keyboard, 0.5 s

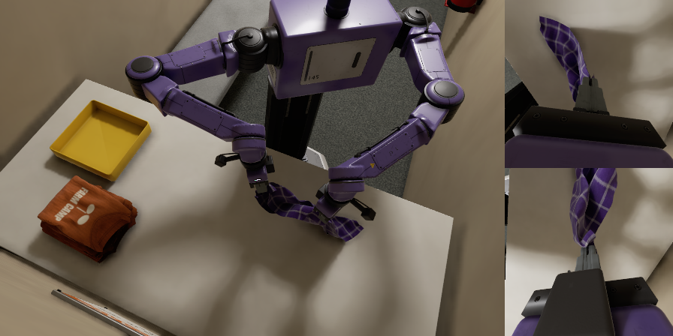R 46 872 427, 19 97 -12, 11 -15 -98, 2. L 225 903 352, -3 100 -5, -72 -5 -69, 3. Base. Camera 1093, 2 87 49, 100 -2 0

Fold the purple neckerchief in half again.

R> d8 r59 s35 k2 e7 j4 z3 L> d37 r75 s27 k3 q13 j2 z2
